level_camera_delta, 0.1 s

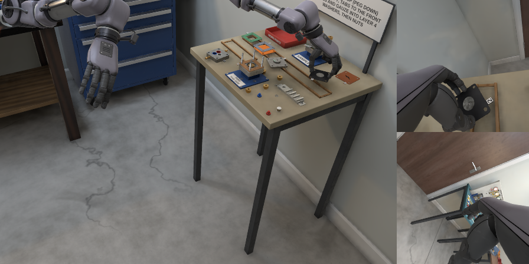R -254 597 825, -43 87 -24, 33 -10 -94, 96, tips 15 -12 123, 26 105 124, 5 106 125, -16 106 122, -40 102 103. L 473 738 1182, 2 100 -1, -90 2 44, 52, tips 14 -14 124, 23 -80 125, 5 -82 125, -12 -42 58, -27 -39 52. Base. Camera 797, 2 66 75, 100 -3 0

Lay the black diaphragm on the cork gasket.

R500500500 L486454503500504500486t502480497i499508499m500510498r500500500l500500499 B500500500
